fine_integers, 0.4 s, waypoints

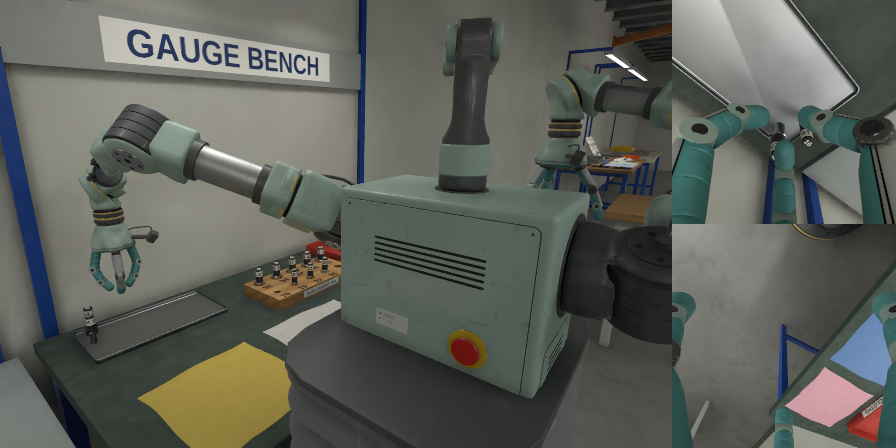R 452 -21 1181, 0 0 -100, 0 100 0, 142, tips 0 -82 147, 71 41 147, -71 41 147. L -164 731 995, 0 -1 -100, -27 -96 1, 28, tips 0 22 146, 19 -11 146, -19 -11 146. Base. Camera -481 -213 1372, 73 63 -26, 65 -76 0
45243,-2078,118123,-40,-31389,7,14210,0,-8183,14668,7070,4081,14674,-7070,4080,14674,-16361,73070,99465,31063,-4219,45,2775,0,2172,14637,1911,-1108,14644,-1911,-1052,14633,0,0,0

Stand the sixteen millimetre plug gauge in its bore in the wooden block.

45238,-2073,118133,-42,-31383,32,14210,0,-8180,14669,7068,4079,14675,-7068,4079,14675,-22954,75293,96728,31136,-4222,-16,2781,0,2170,14626,1935,-1133,14656,-1945,-1061,14645,-1,-6,-2
